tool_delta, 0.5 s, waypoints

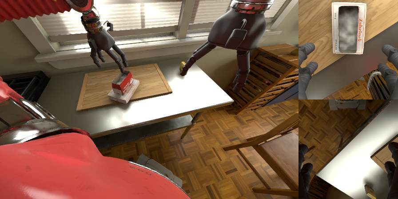R 181 184 245, 0 100 0, -86 0 50, 126, tips 18 -74 147, 18 74 147, -18 74 147, -18 -74 147. L -173 252 422, 6 99 16, 94 0 -35, 109, tips 18 63 147, 18 -62 147, -18 -63 147, -18 63 147. Camera 1366, 0 77 64, 100 0 0

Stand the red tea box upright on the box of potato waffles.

done
